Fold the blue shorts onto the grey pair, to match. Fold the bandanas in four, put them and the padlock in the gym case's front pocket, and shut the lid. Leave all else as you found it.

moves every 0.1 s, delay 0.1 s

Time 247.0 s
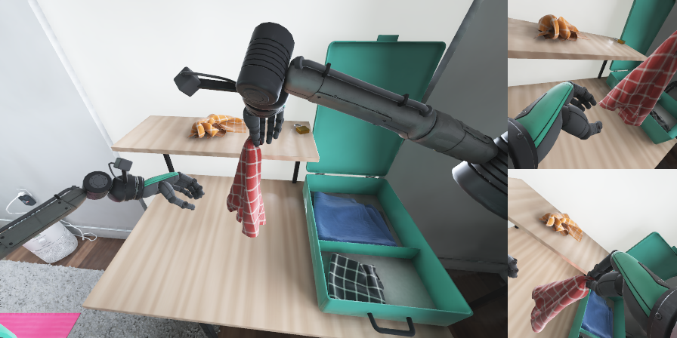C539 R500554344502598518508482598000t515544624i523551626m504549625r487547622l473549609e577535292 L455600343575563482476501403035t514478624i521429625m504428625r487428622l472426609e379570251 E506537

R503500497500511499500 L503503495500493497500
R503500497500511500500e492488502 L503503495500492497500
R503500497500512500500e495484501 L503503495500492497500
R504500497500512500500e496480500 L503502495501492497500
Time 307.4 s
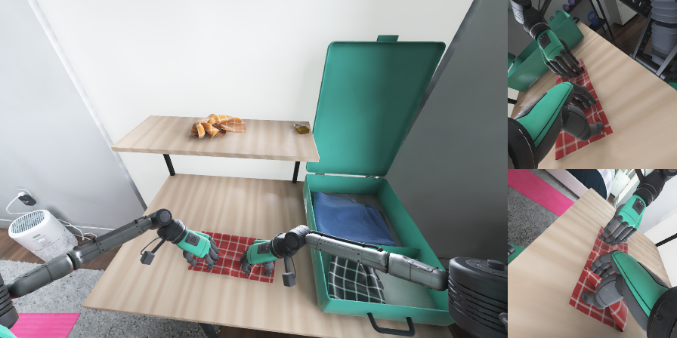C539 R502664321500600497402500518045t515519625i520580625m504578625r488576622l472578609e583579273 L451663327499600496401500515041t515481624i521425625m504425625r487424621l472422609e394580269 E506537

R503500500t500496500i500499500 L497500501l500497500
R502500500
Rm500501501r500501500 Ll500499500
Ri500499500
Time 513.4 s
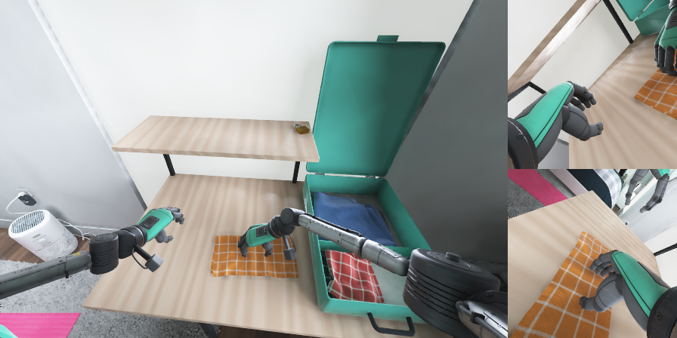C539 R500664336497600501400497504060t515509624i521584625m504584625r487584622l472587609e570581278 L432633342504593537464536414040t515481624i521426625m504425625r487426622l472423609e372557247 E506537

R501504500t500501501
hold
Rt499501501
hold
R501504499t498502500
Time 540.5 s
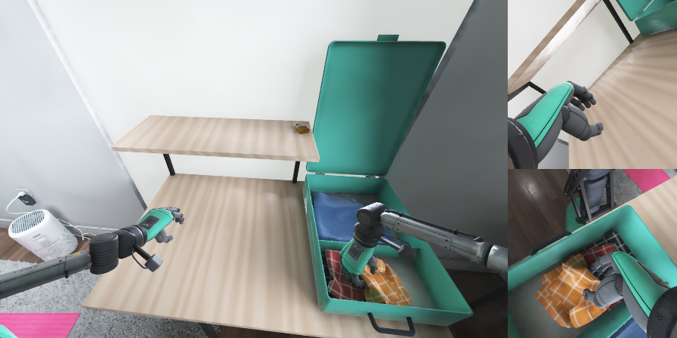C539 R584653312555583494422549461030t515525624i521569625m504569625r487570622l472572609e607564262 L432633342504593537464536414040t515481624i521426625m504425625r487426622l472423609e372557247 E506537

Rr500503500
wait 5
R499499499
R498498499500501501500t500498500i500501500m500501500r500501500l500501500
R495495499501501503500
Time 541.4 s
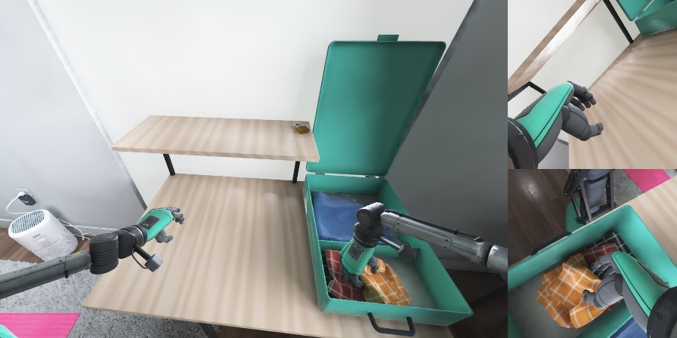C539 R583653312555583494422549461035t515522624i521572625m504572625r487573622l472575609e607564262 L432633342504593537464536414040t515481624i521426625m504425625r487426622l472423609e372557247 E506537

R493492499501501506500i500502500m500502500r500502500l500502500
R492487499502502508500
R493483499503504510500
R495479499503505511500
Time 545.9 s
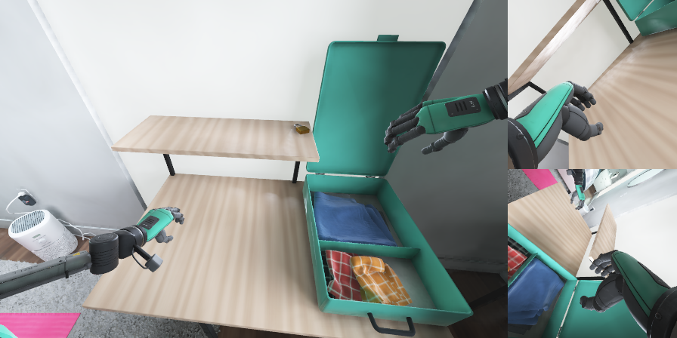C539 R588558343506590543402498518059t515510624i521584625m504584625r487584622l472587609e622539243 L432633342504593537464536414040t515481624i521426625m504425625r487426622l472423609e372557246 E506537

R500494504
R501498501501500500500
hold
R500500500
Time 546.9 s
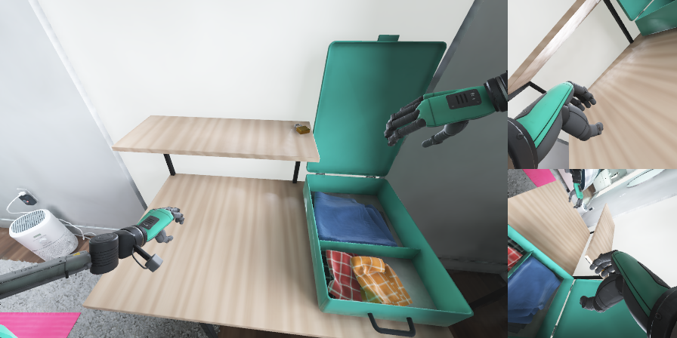C539 R589556345506589545402498518059t515510624i521584625m504584625r487584622l472587609e622539245 L432633342504593537464536414040t515481624i521426625m504425625r487426622l472423609e373557246 E506537

B501497507
B501496509
B502496510
B502495511
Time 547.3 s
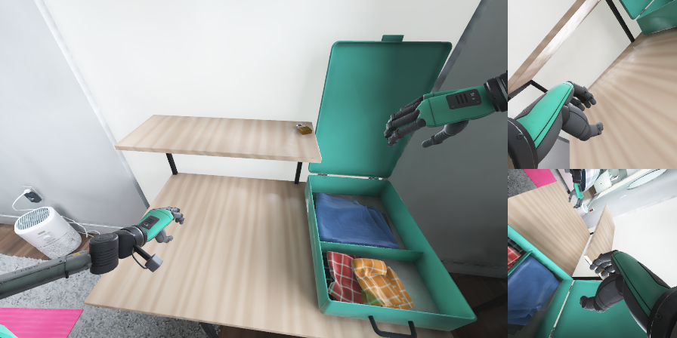C539 R588556345506589545402498518059t515510624i521584625m504584625r487584622l472587609e621539245 L431633342504593537464536414040t515481624i521426625m504425625r487426622l472423609e372557246 E506537

B502495513
B502494514
B502493515
B502493516
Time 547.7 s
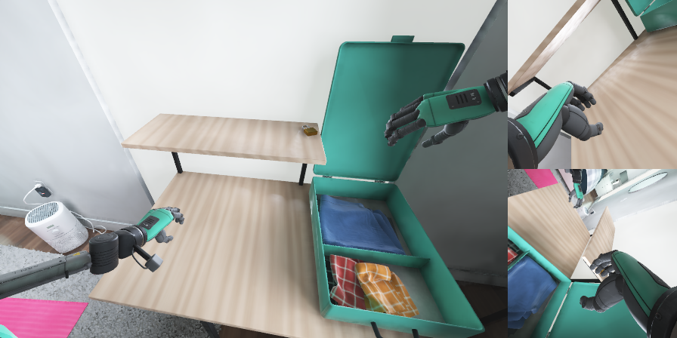C539 R589556345506589545402498518059t515510624i521584625m504584625r487584622l472587609e621539245 L432633342504593537464536414040t515481624i521426625m504425625r487426622l472423609e372557246 E506537

B503493517
B503492517
B503492517
B503492518
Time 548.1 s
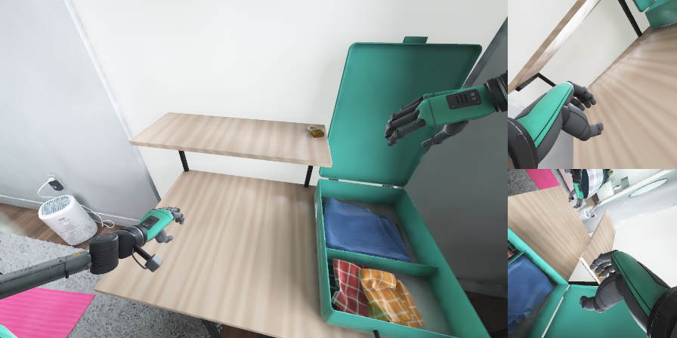C539 R589556345506589545402498518059t515510624i521584625m504584625r487584622l472587609e622539246 L432633342504593537464536414040t515481624i521426625m504425625r487426622l472423609e373557247 E506537

B503492518
B503492519
B503492519
B503492518
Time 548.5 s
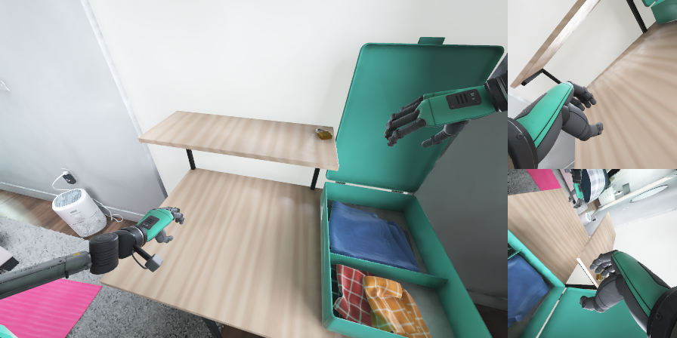C539 R588556345506589545402498518059t515510624i521584625m504584625r487584622l472587609e621539245 L431633342504593537464536414040t515481624i521426625m504425625r487426622l472423609e372557247 E506537

B503492517
B503493517
B502493517
B502493516
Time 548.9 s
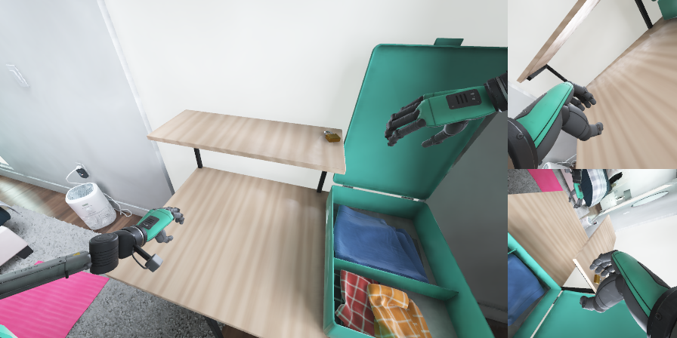C539 R588556345506589545402498518059t515510624i521584625m504584625r487584622l472587609e621539245 L431633342504593537464536414040t515481624i521426625m504425625r487426622l472423609e372557247 E506537

B502493515
B502494514
B502494513
B502495511
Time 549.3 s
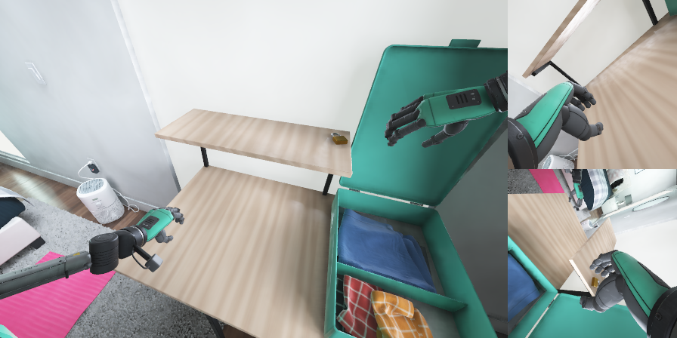C539 R588556345506589545402498518059t515510624i521584625m504584625r487584622l472587609e621539246 L432633342504593537464536414040t515481624i521426625m504425625r487426622l472423609e372557247 E506537

B502496510
B501496509
B501497507
B501497505
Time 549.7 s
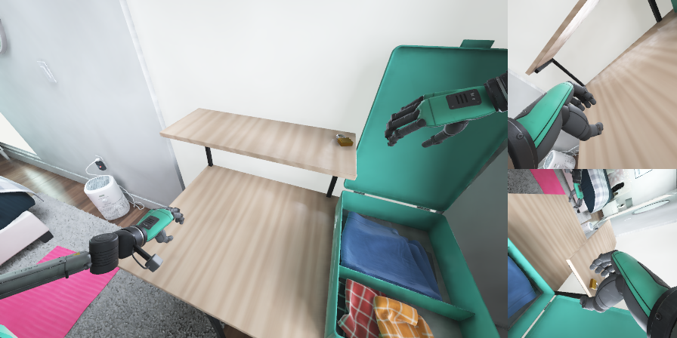C539 R588556345506589545402498518059t515510624i521584625m504584625r487584622l472587609e621539245 L432633342504593537464536414040t515481624i521426625m504425625r487426622l472423609e372557246 E506537

B501498504
hold
hold
hold
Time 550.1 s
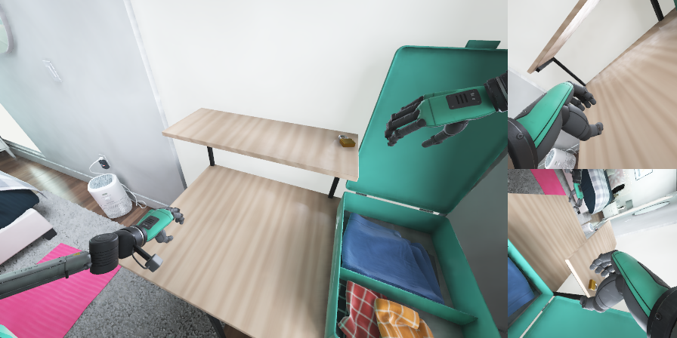C539 R588556345506589545402498518059t515510624i521584625m504584625r487584622l472587609e621539245 L431633342504593537464536414040t515481624i521426625m504425625r487426622l472423609e372557246 E506537

hold
hold
hold
hold
hold
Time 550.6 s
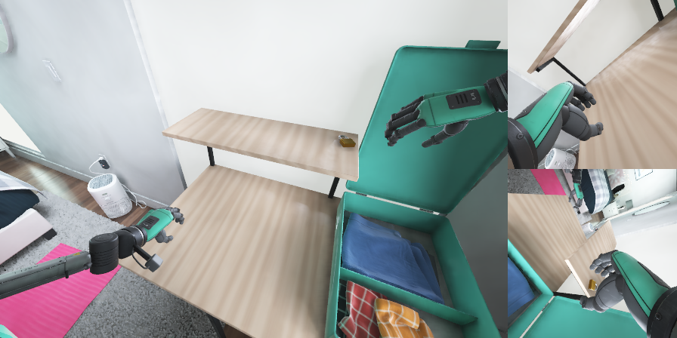C539 R588556345506589545402498518059t515510624i521584625m504584625r487584622l472587609e621539245 L431633342504593537464536414040t515481624i521426625m504425625r487426622l472423609e372557247 E506537

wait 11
R500500501
R499500503
R497501508501499500500
R494502513502497500500
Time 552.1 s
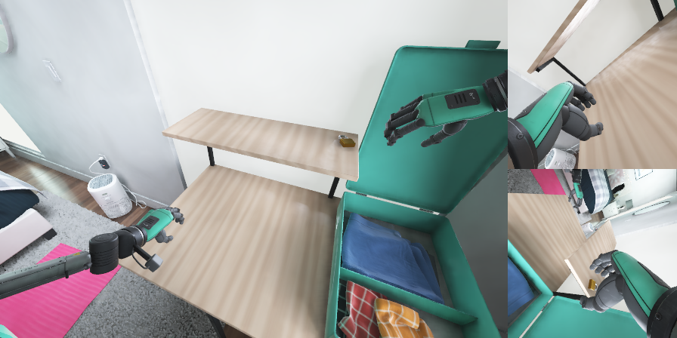C539 R588556346506589545402498518059t515510624i521584625m504584625r487584622l472587609e621539246 L432633342504593537464536414040t515481624i521426625m504425625r487426622l472423609e372557247 E506537

R492504519502496500500
R491505524502496501500
R490505527503496501500
R489505527504495501500
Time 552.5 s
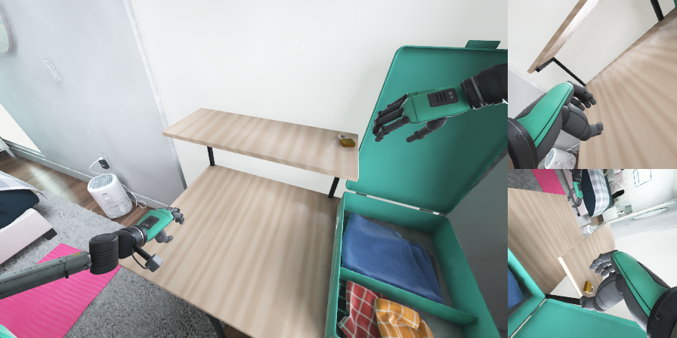C539 R585558355503588548401496513059t515510624i521584625m504584625r487584622l472587609e618541253 L432633342504593537464536414040t515481624i521426625m504425625r487426622l472423609e372557247 E506537

R489505527504495500500
R489505528503496500500
R490505528503496500500
R490506527503496500500
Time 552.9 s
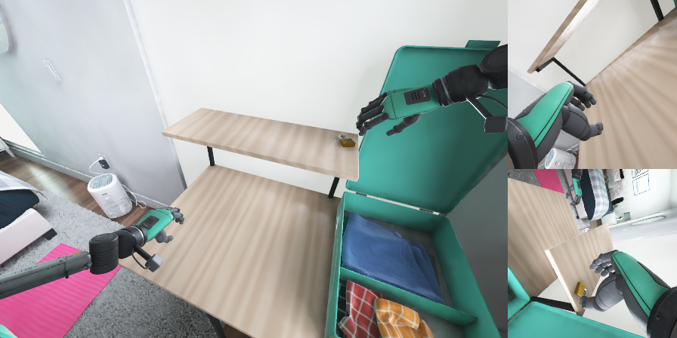C539 R580560366499586551400495506059t515510624i521584625m504584625r487584622l472587609e612543264 L432633342504593537464536414040t515481624i521426625m504425625r487426622l472423609e372557247 E506537

R492509526503497500500
R494512526502498500500
R496514524
R497515522501499500500
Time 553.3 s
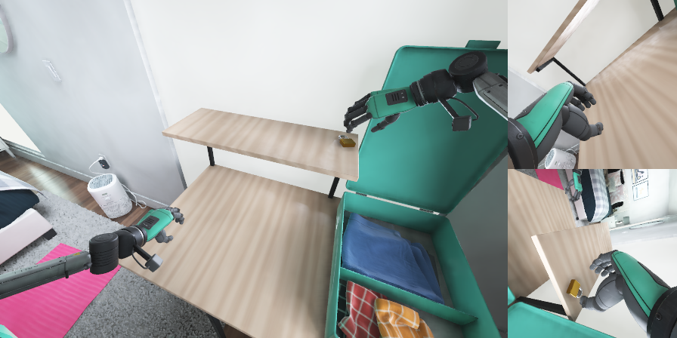C539 R578564378496584554400495501059t515510624i521584625m504584625r487584622l472587609e604543274 L432633342504593537464536414040t515481624i521426625m504425625r487426622l472423609e372557247 E506537

R498513519
R499510514
R500506509
R500503504
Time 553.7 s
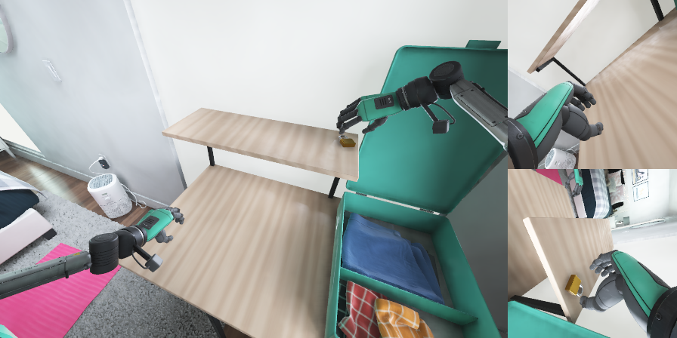C539 R577570385496584554400495500059t515510624i521584625m504584625r487584622l472587609e596543281 L432633342504593537464536414040t515481624i521426625m504425625r487426622l472423609e372557246 E506537

R500501501
hold
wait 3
R500500500
R501502501
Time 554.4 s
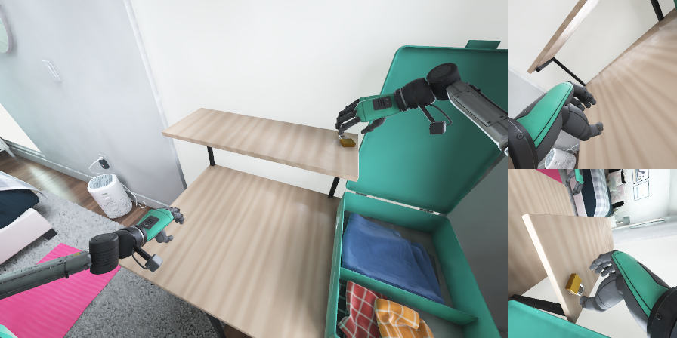C539 R577570386496584554400495501059t515510624i521584625m504584625r487584622l472587609e595543282 L432633342504593537464536414040t515481624i521426625m504425625r487426622l472423609e372557246 E506537

R501504502
R500505502i500499500
R500505502
R501505502
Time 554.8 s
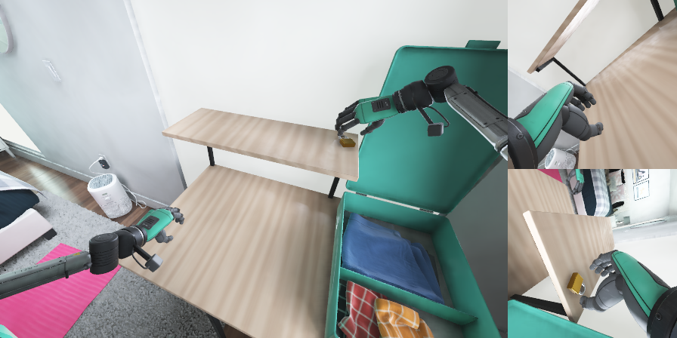C539 R577572386496584554400495501059t515510624i521584625m504584625r487584622l472587609e594543283 L432633342504593537464536414040t515481624i521426625m504425625r487426622l472423609e372557246 E506537

R501505502
R500505501l501499500
R500505501
R501505502
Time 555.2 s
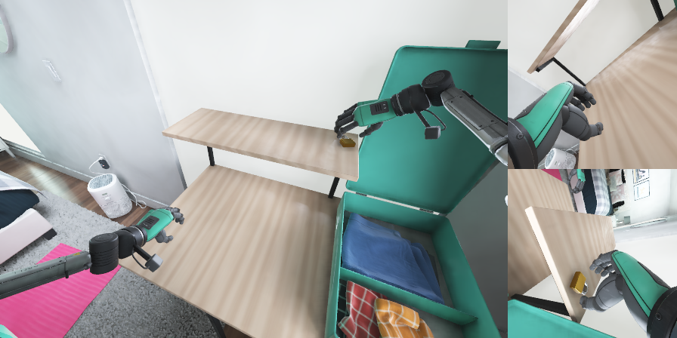C539 R577574387496584554400495501059t515510624i521584625m504584625r487584622l472586609e593544283 L432633342504593537464536414040t515481624i521426625m504425625r487426622l472423609e372557246 E506537

R501506502t500501500i500499500m500499500r500499500
R500505501
R500505501500501500500
R500505501
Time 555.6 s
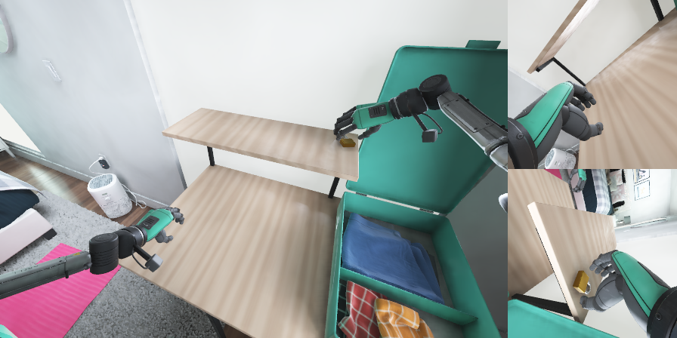C539 R578577388496584554400495501058t515510624i521583625m504583625r487583622l473586609e592544284 L432633342504593537464536414040t515481624i521426625m504425625r487426622l472423609e372557246 E506537

R500506501l500499500
R500506501
R500506501
R500505501e500498500
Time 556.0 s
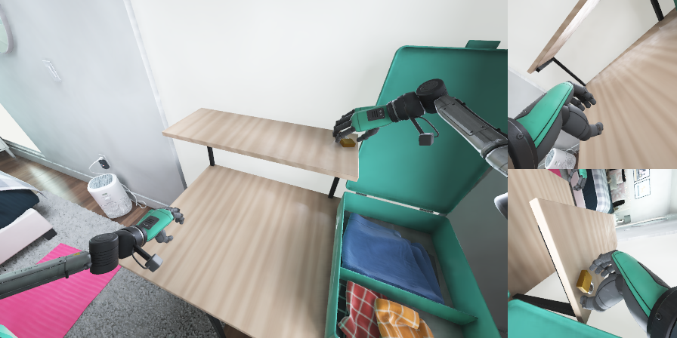C539 R578579388496584554400495501057t515511624i521583625m504583625r487583622l473585609e591545284 L432633342504593537464536414040t515481624i521426625m504425625r487426622l472423609e372557247 E506537

R500503500
R501501500
hold
hold
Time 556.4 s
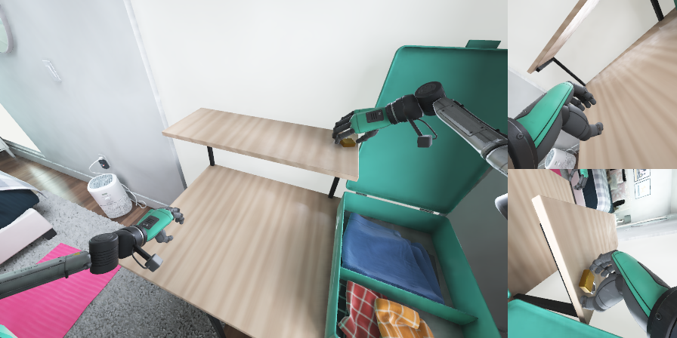C539 R578580388496584554400495501057t515511624i521583625m504583625r487583622l473585609e591545284 L432633342504593537464536414040t515481624i521426625m504425625r487426622l472423609e372557247 E506537

R499500499t500502500i500498500m500498500r500498500
R499501499t500504500m500499500r500494500l500495500
R500501499t501513500i500493500m500497500
Rt500504500i500496500m500496500l500497500
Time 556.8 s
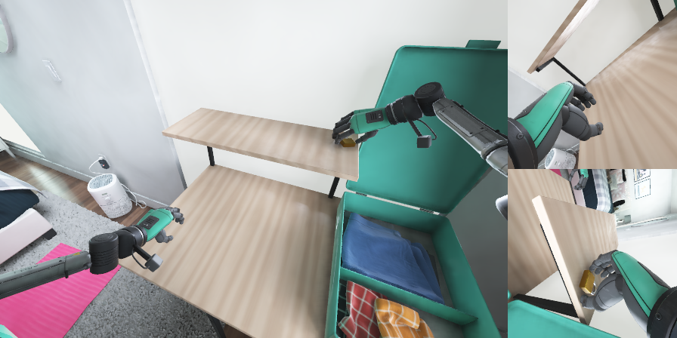C539 R577581388496584554400495501053t515513624i521581625m504582625r487579622l473582610e592545284 L432633342504593537464536414040t515481624i521426625m504425625r487426622l472423609e372557247 E506537

Rt500502500i500496500m500495500l500498500
Rt500504500i500497500m500498500
Rt501511498i500494499m500498499
Rt501516497i500492499m500497499r500497500l500497500
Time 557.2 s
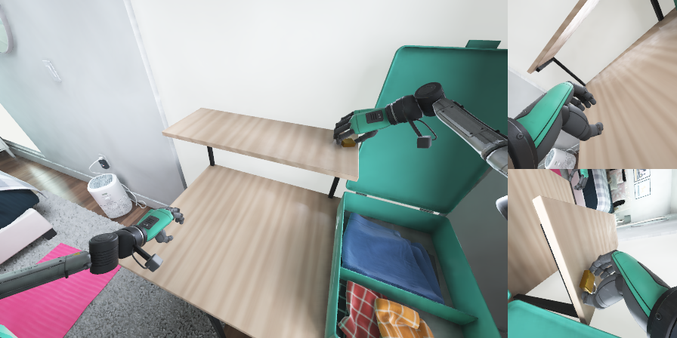C539 R577581388496584554400495501042t515520624i521576625m504577625r487577622l473579610e592545284 L432633342504593537464536414040t515481624i521426625m504425625r487426622l472423609e372557247 E506537

Rt501516497i500492499m500496499r500495500l500495500
Rt501512498
Rt502520494i499486497m500494499
Rt502522494i499485497
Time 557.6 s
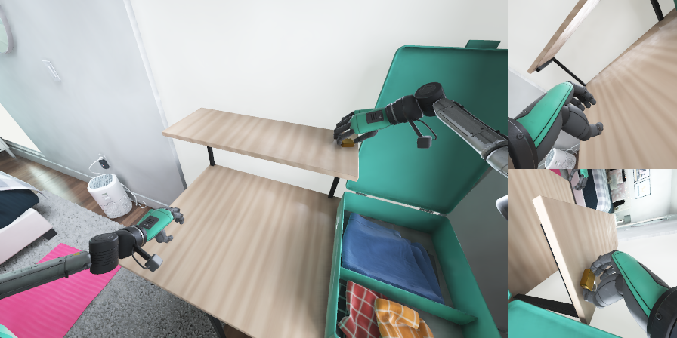C539 R577581388496584554400495501036t516525624i521575625m504576625r487573622l473574610e592545284 L432633342504593537464536414040t515481624i521426625m504425625r487426622l472423609e372557247 E506537

Rt502522493i499484497m500494499
Rt502525492i500481496m500491498r500497500l500497500
Rr500496500
hold
hold
